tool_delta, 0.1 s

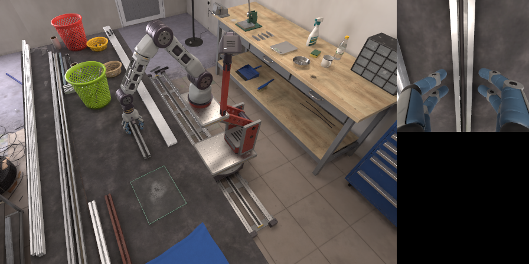R -412 1083 974, 0 100 0, -88 0 -47, 60, tips 18 -38 147, 18 38 147, -18 38 147, -18 -38 147. Base. Camera 2121, -1 76 65, 100 1 0

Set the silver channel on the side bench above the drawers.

R501500505500500501501t500499500i500500500m500500500r500500500 B500500500
